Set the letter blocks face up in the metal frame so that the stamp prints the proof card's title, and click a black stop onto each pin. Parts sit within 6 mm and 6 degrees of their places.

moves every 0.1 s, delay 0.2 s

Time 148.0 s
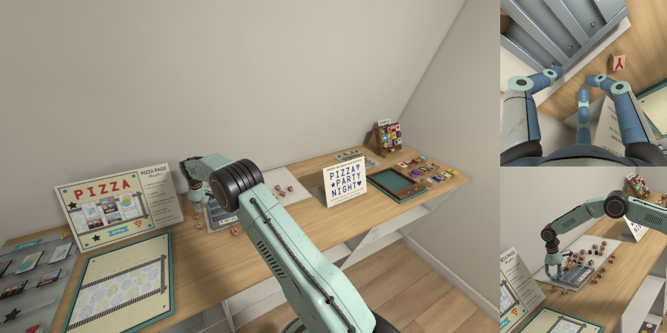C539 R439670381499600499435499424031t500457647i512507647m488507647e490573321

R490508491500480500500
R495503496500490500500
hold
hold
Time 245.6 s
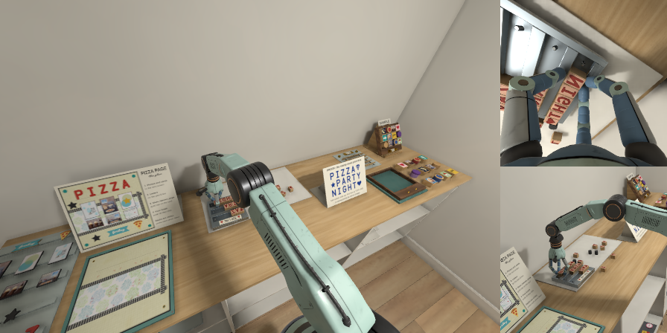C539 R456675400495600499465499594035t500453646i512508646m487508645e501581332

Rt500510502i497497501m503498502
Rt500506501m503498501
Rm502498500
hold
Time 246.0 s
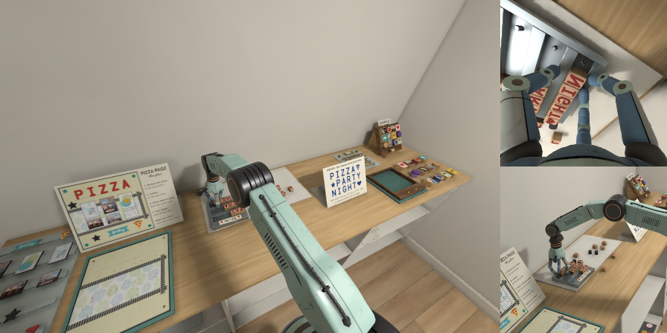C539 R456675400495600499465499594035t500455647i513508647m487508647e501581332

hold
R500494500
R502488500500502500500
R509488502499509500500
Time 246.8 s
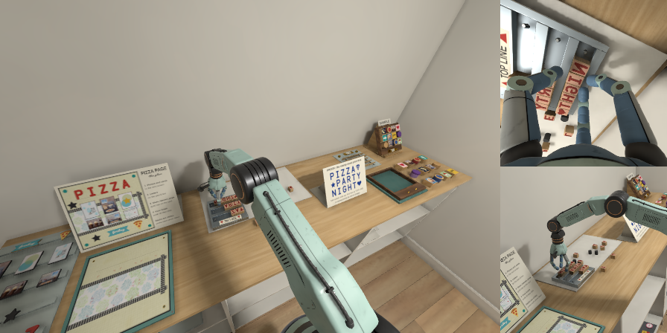C539 R463671402495600499489500599032t500456647i512507647m488507647e505576332

R549499514498550499500
R549500514498550499500
R549500513498551498500
R549500513498551498500
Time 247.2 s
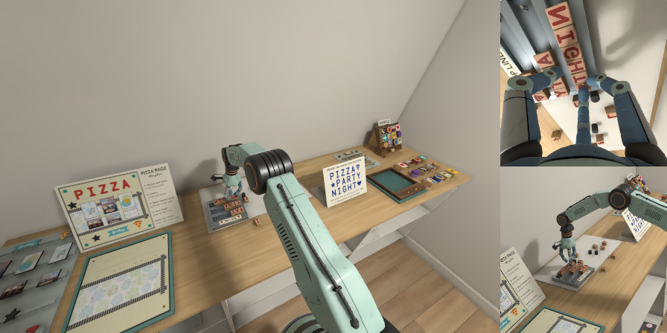C539 R484670407496600499558503581032t500456647i512507647m488507647e515571335

R549500514499551498500
R549500513499550498500
R550500513499551499500
R549500513499551499500
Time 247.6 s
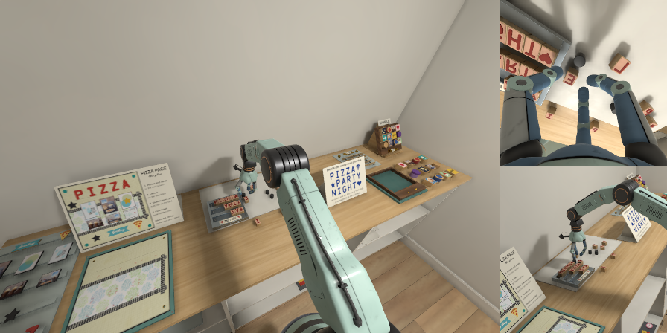C539 R505670413498600499598502519032t500456647i512507647m488507647e525570337

R550500514499552498500
R549500514500551498500
R548500513500550499500
R543503511500545499500
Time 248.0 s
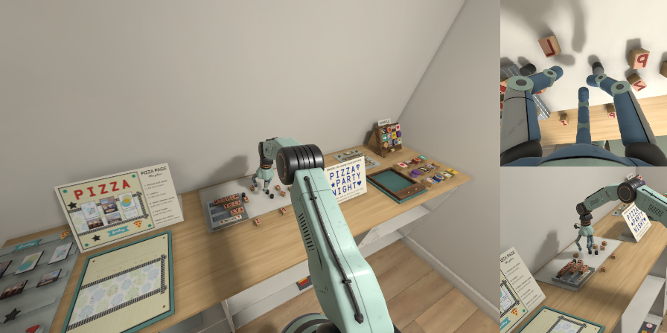C539 R526670419499600500583501445032t500456647i512507647m488507647e536572340

R537505510500539499500
R528506508500530499500
R519506505500519499500
R509503503500509499500
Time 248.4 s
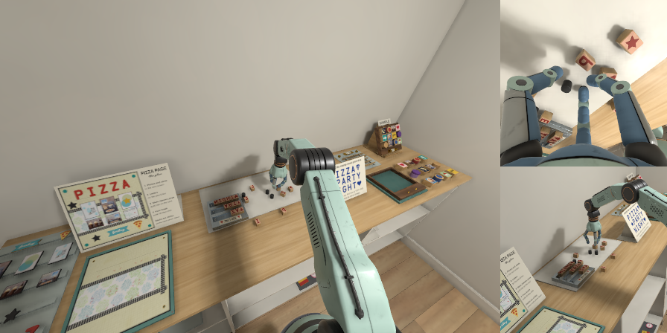C539 R541671422499600500543500410032t500456647i512507647m488507647e542575342

R503501501500503500500
R500500500500501500500
hold
hold
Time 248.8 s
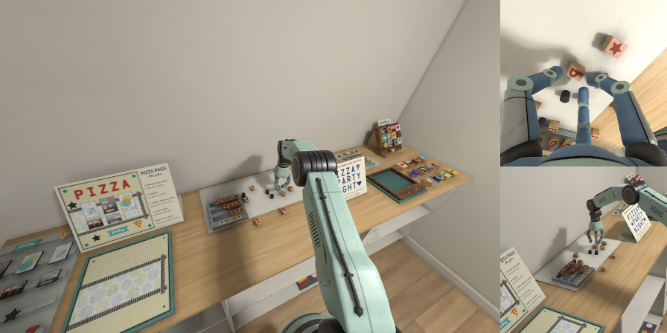C539 R545673423500600500531500405032t500456647i512507647m488507647e545577343

hold
R500504499
R501508499
R501511499500501500500
R500512500
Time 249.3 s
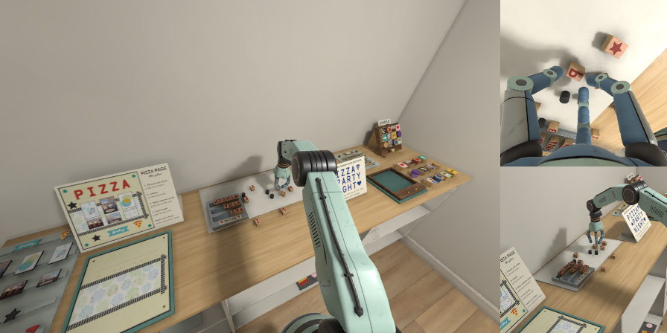C539 R545674423500600500531500405032t500456647i512507647m488507647e545578343

R500510500
R500507500
hold
hold
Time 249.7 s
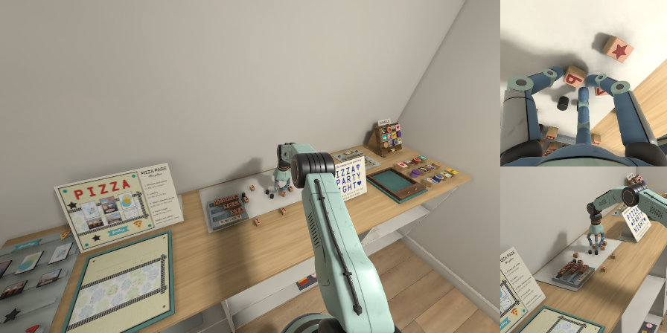C539 R545678423500600500530500405032t500456647i512507647m488507647e545580344

hold
Rt500510500i496498500m504498500
hold
hold
Rt500504499
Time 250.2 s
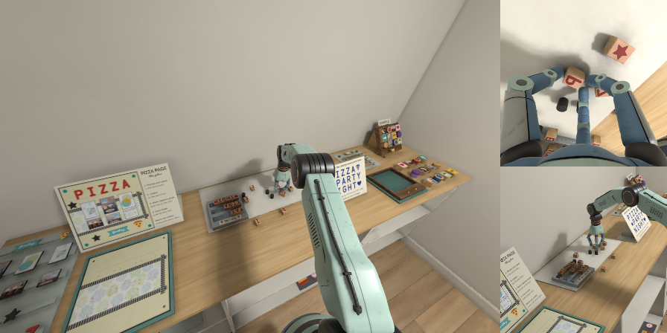C539 R545679423500600500530500405026t500462647i511506647m490506647e545580344

Rt500505499i498498499m502498499
Rt500506498i498497498m502497499
Rt500507498i498496497m502496498
Rt500508498i498495497m502495498
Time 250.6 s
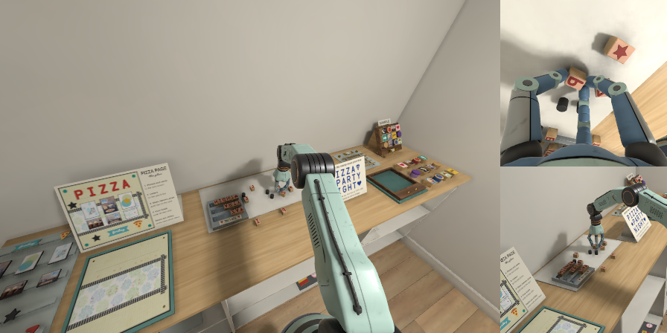C539 R545679423500600500530500405022t500465647i509506647m491506647e545580344

Ri498494497m502494497
Rt500509498
hold
hold
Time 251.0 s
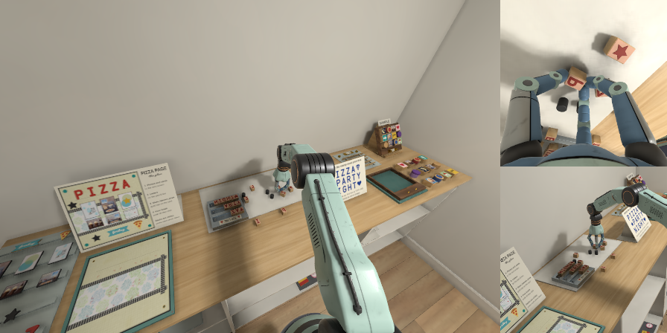C539 R545679423500600500530500405020t500465647i508505646m492505646e545580344

R500494500
R500487500
R500481500
R499478500500498500500
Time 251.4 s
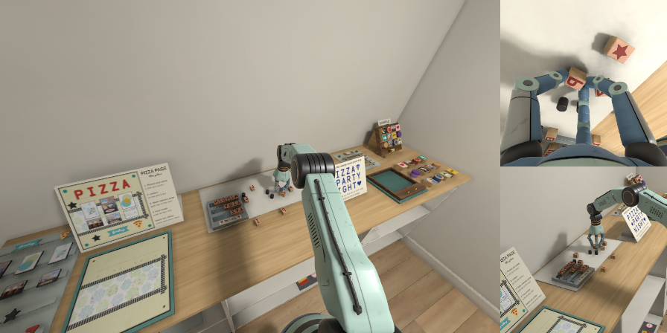C539 R545677423500600500530500405020t500465647i508505646m492505646e545579343

R492481497500491500500
R484487493500482500500
R474491489500471500500
R465495486500462500500
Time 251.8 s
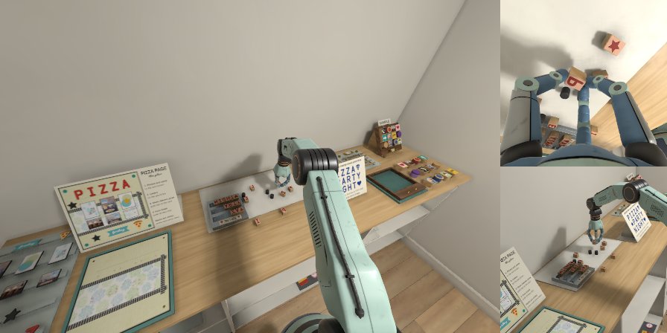C539 R543669422500600500539500408020t500465647i508505646m492505646e543573341

R460498484500455500500
R456499482500450500500
R456499482500450500500
R455500481500449500500
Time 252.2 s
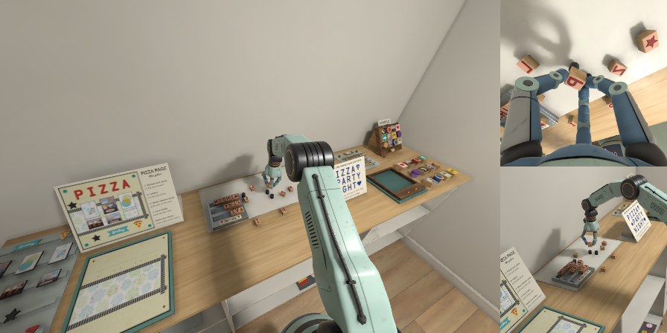C539 R528667416500600500584500446020t500466647i508505646m492505646e535566338

R456500482500449500500
R455500482499448500500
R455500482499449500500
R455500482500449501500
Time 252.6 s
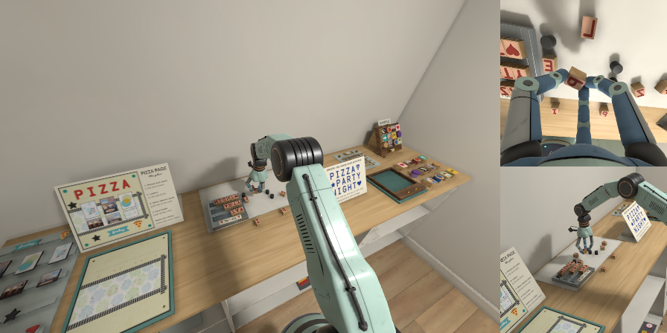C539 R508667408501600500598499520020t500466647i508505646m492505646e525563334

R455500481500448501500
R455500481500448500500
R455500482500449500500
R456500482499450500500
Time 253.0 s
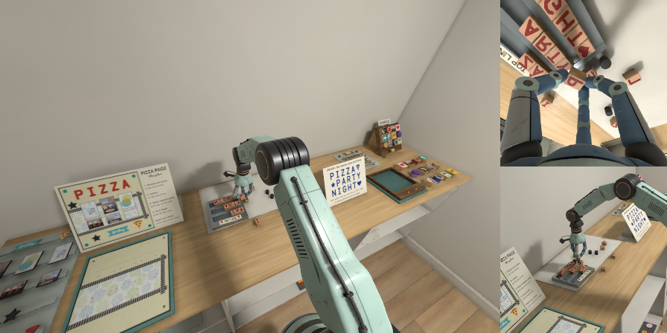C539 R489667400500600500557499582020t500465647i508505646m492505646e515562330

R460501483499454500500
R467502486500461501500
R475501490500470501500
R484501494500482501500
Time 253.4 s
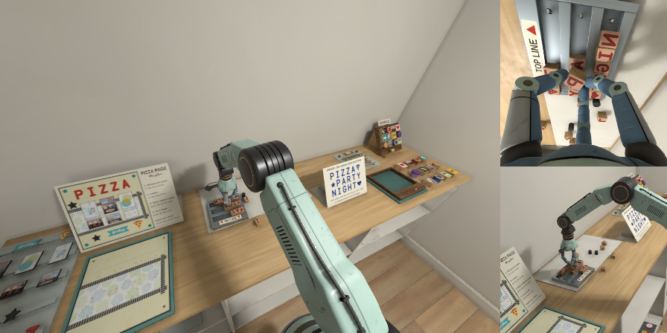C539 R471667393501600500489500599020t500465647i508505646m492505646e507563326

R492501497500491500500
R497501499500497500500
hold
hold
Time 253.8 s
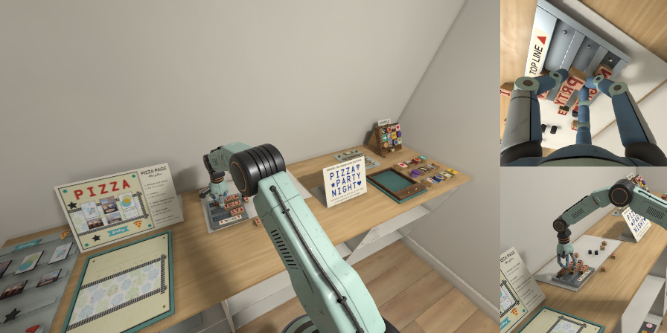C539 R465668391500600500466500594020t500465647i508505646m492505646e504564326

R501500500500500500500
hold
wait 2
R500501500499500499500
R499503501499500497500
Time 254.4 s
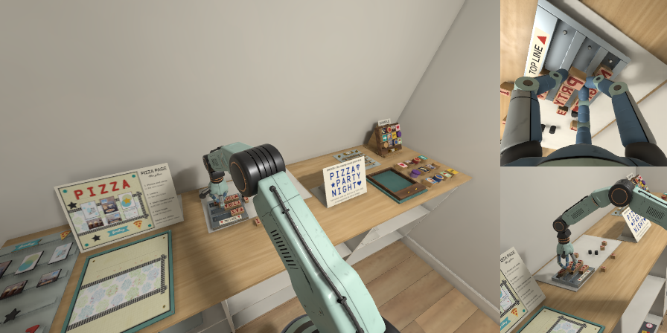C539 R465668391500600500465500594020t500465647i508505646m492505646e504564326

R499505501499500497500
R499505500
R500505500
R500505500
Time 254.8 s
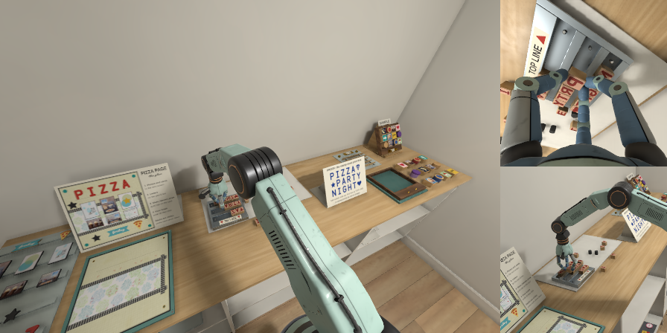C539 R464669391503600499465502594020t500465647i508505646m492505646e503566326

R500505500
R500505500
R500505500
R500505500
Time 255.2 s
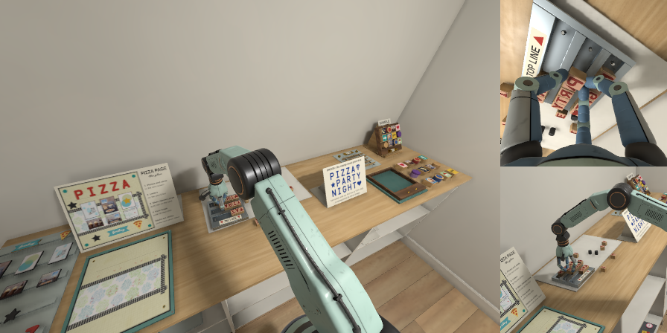C539 R464672391503600499465502594020t500465647i508505646m492505646e503568327

R500505500
R500504500
R500504500
R501505501
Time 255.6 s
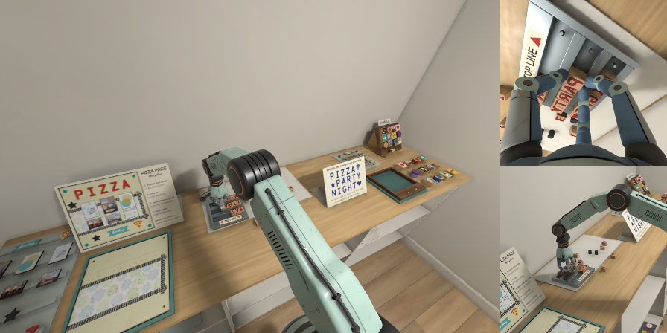C539 R464674391503600499465502594020t500465647i508505646m492505646e503569327

R502505501
hold
R501501500
hold
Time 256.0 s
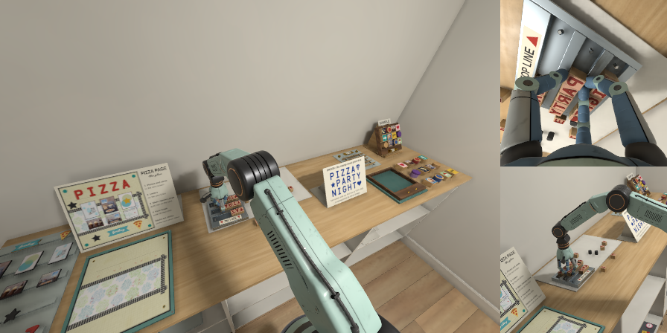C539 R465675391503600499465502594020t500466647i508505646m492505646e503570328

hold
hold
Rt500485500i506503500m494503500
Rt500478498i509505499m491505499
Rt500478498
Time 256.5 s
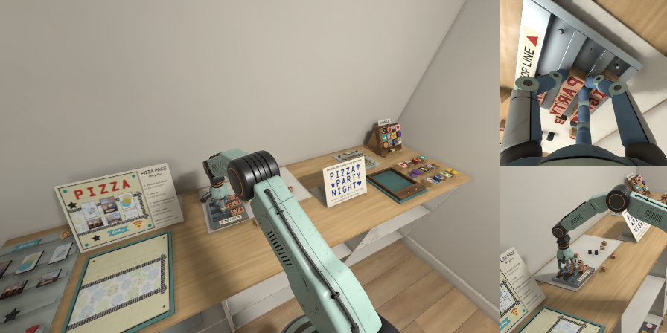C539 R465676391503600499465502594020t500465647i508505646m492505646e503570328

Rt500496499i504504500m497502500
Rt500508501i501502503m501501502
Rt500511501i495500502m507498501
Rt500507501i490498500m510497500
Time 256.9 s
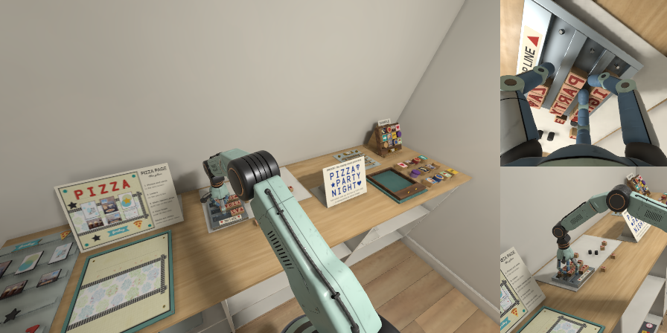C539 R465675391503600499465502594043t500446645i515508644m485509645e503570328

Ri489499500m510496500
Ri490498499m501499500
Rt500501500i496499500m497500500
Ri503500500m496501499
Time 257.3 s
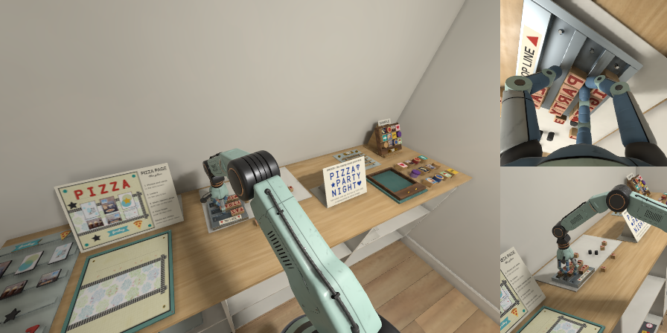C539 R465676391503600499465502594026t500456647i507506646m493506647e503570328

Ri506501500m498501500
Ri507501500
R500498500
R500492500i504501501
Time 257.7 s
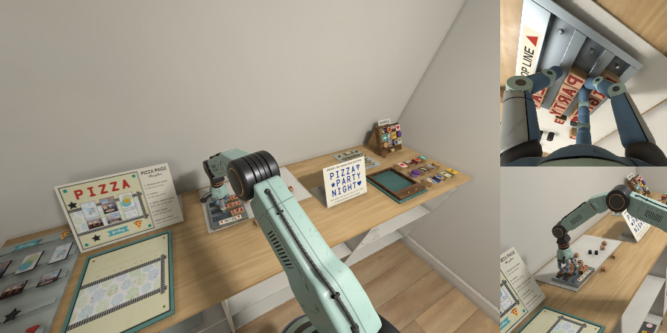C539 R465676391503600499465502594029t500456647i509506646m489507646e503570328

R503488501500499500500
R512489504500497500500i500500501
R523493508500495500500i499500500
R537495513499492501500
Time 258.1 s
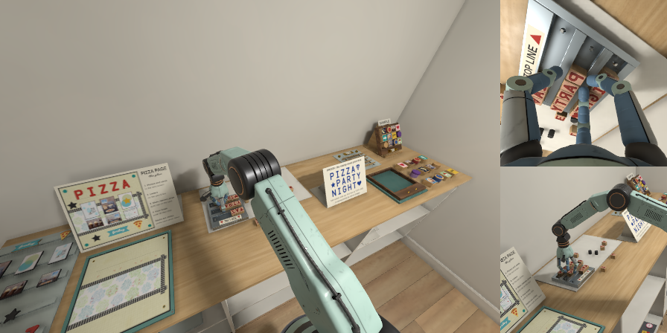C539 R466672392503600499464502593032t500456647i513507647m489507647e504567327

R547498516499490501500
R555499519500489501500
R557500520500488500500
R559500520500488500500
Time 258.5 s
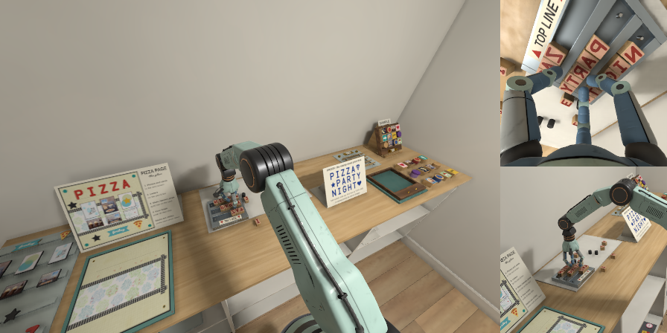C539 R483670397502600499453502588031t500456647i512507647m489507647e514564330

R558500520500488500500
R559500520501488500500
R559500520501488501500
R559500520500488501500
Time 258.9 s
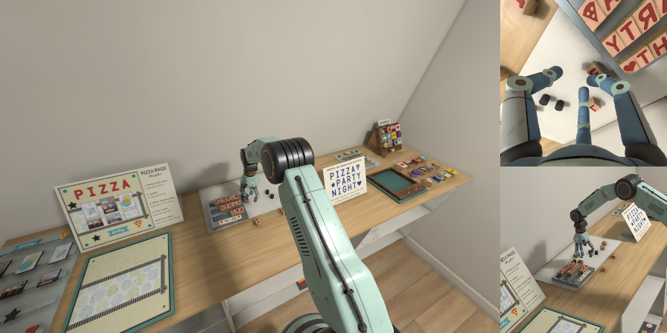C539 R508670406501600499438502578031t500456647i512507647m489507647e527563335

R556501519500488500500
R552503518501489500500
R543505515501491500500
R531506510500494500500
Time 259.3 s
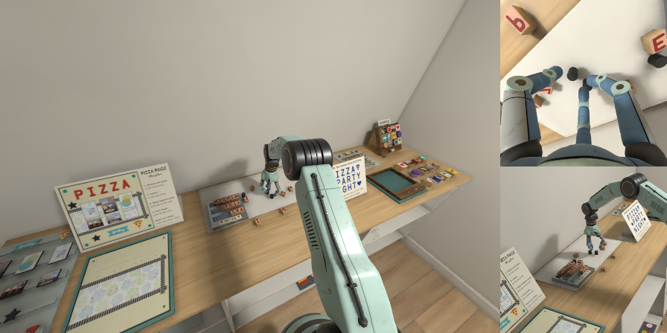C539 R533670414500600499424500566031t500456647i512507647m489507647e540567339

R519506506500496499500
R508503503
R503501501
hold
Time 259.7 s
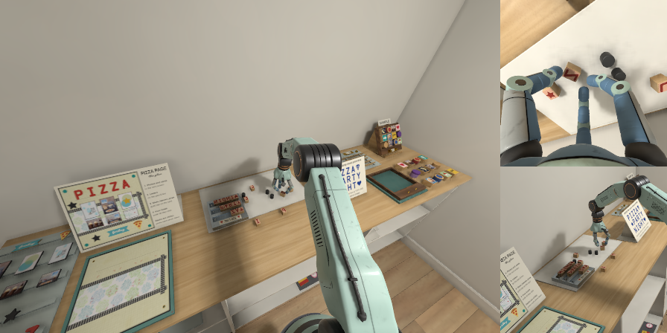C539 R545673418500600499419500559031t500456647i512507647m489507647e545571341

R500500500
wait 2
R500504500
R501508500501500501500
R501511500
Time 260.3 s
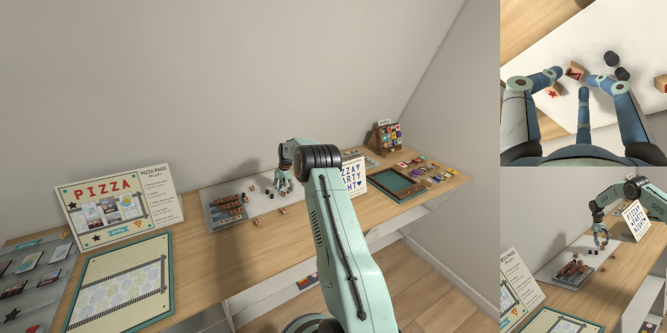C539 R546673418500600500419500559031t500456647i512507647m489507647e545571341

R501512500
R500510500
R499507500
hold
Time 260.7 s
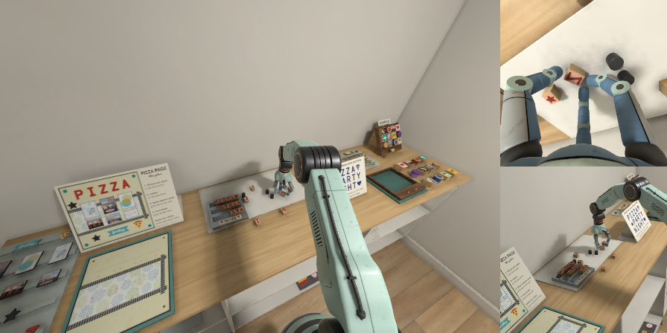C539 R546678418499600500419499559031t500456647i512507647m489507647e545574342

R500501500
hold
hold
Rt500510500i497498500m503498500
hold
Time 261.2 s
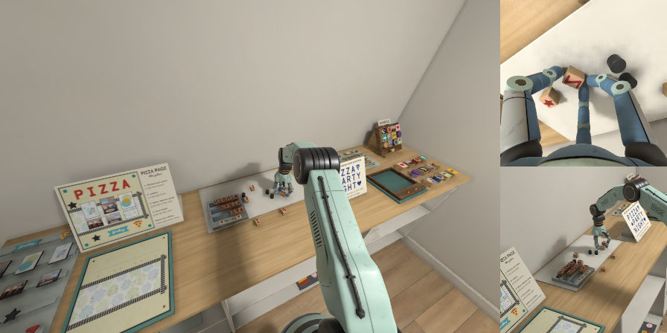C539 R546679418499600500419499559031t500456647i512507647m489507647e545574342

Ri497498500
Rt500504500
Rt500505499i498498499m501498499
Rt500506499i497497499m502497499
Rt500507498i496496498m502496498
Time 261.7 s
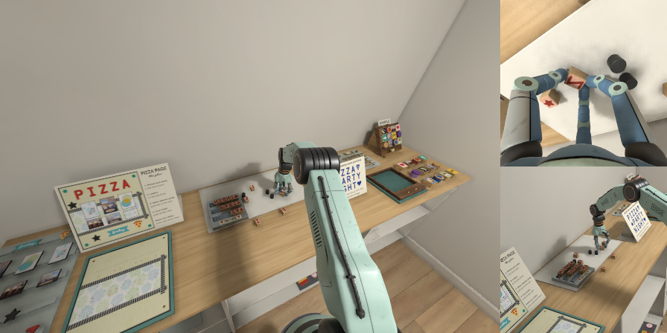C539 R546679418499600500419499559022t500465647i509506647m491506647e545574342

Rt500508498i496495497m503495498
Rt500509497
Ri498495497m502494498
hold
hold
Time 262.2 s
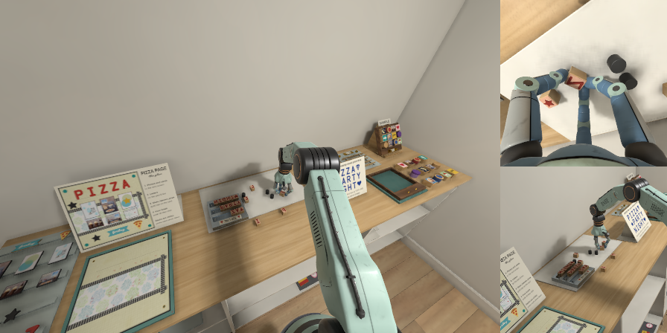C539 R546679418499600500419499559019t500466647i507505646m492506647e545574342

R500494500
R500487500
R500480500
R499478499
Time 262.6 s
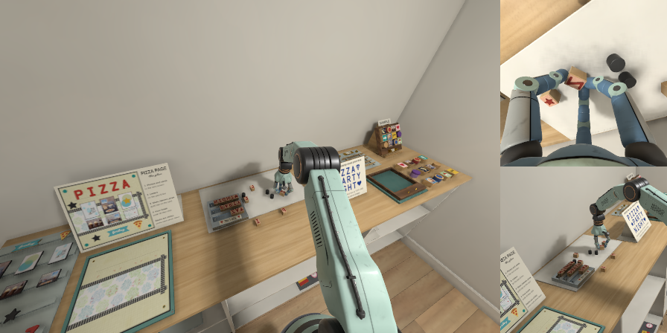C539 R546676418499600500419499559019t500466647i507505646m492505647e545572341

R492481495499502500500
R482486491499504500500
R469492485500507500500
R459495479500510500500
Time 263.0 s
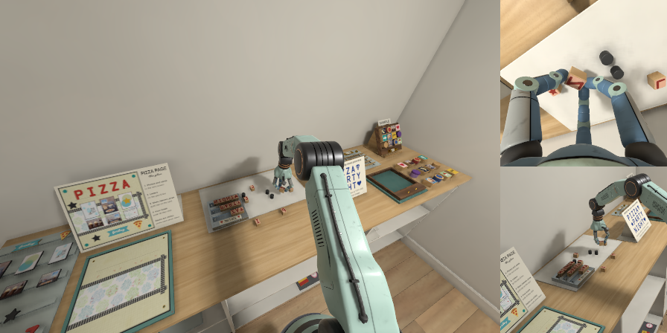C539 R542669416499600500421499561019t500466647i507505646m492505647e543567339

R452497475499511500500
R449498474499512500500
R448499474500512500500
R447499473500512500500
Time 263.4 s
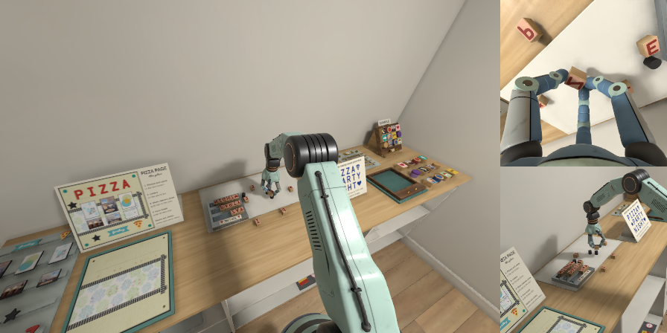C539 R522667406500600500432500573019t500466647i507505646m492505647e533559333

R448500473499512501500
R448500474499512501500
R448500474500512500500
R448500473500512500500
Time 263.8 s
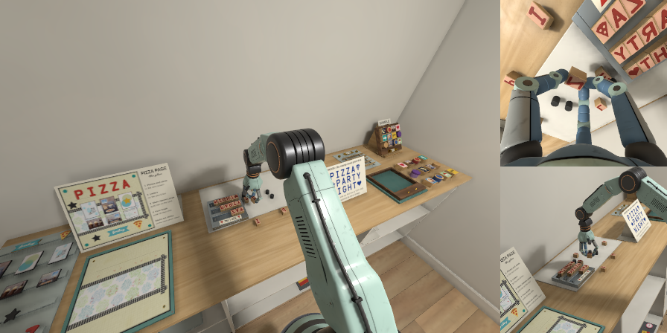C539 R499667395500600500446500584019t500466647i507505646m492505647e522554327

R452500475499511501500
R459501479499510501500
R471502485500507501500
R481502490500504500500
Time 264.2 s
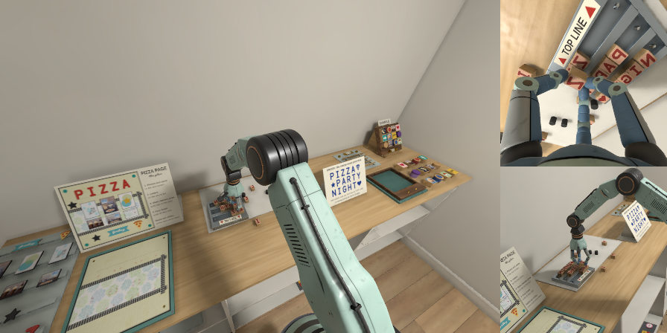C539 R479667385500600500461500592019t500466647i507505646m492505647e512554323

R490501495500502500500
hold
hold
hold
